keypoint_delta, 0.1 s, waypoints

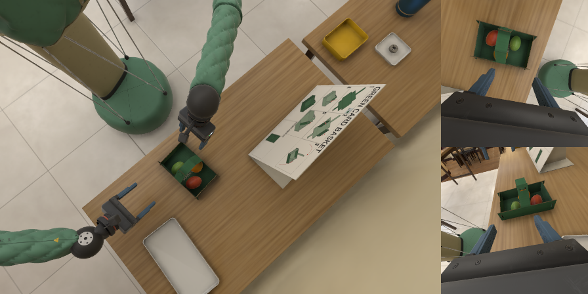R -264 850 -35, 58 53 62, 73 1 -69, 80. L -93 802 159, -24 93 -27, -74 1 68, 80. Camera 1759, 0 99 16, 100 0 0

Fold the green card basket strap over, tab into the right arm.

R501501500500498500500498501 L517501534482488484481489483
